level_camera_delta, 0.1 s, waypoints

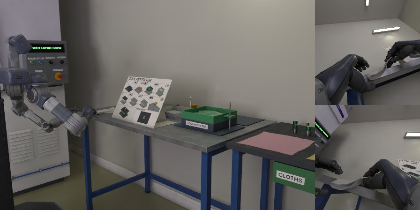R -470 386 1947, 7 22 97, 21 -96 20, 0, tips 15 43 124, 22 52 126, 6 52 126, -13 48 122, -27 49 109. L -560 418 2013, 98 17 13, -16 98 -14, 52, tips 15 -14 125, 21 -81 125, 4 -80 126, -12 -80 121, -28 -82 109. Base. Camera 1270, 0 17 99, 100 1 0

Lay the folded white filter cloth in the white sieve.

R500500500500500500500t506544471i497473485m499486492r500501500l500501500 L506500502500500500500t500500500i500500501r500500500l500500500 B500500500
